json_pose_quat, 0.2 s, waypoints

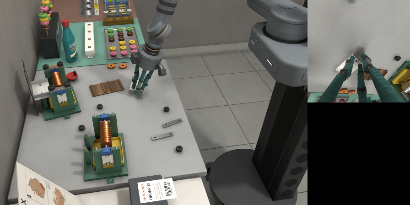R 549 -184 28, 28 -9 -95, 28 96 -1, 29. Base. Camera 649 866 821, -12 -76 -64, -99 16 0
{"arm": {"position": [0.549, -0.184, 0.028], "rotation": [0.148, 0.140, 0.979, -0.024], "gripper": 0.029}, "base": [0.000, 0.000, 0.000]}

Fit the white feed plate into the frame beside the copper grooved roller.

{"arm": {"position": [0.549, -0.184, 0.026], "rotation": [0.148, 0.141, 0.979, -0.020], "gripper": 0.000}}
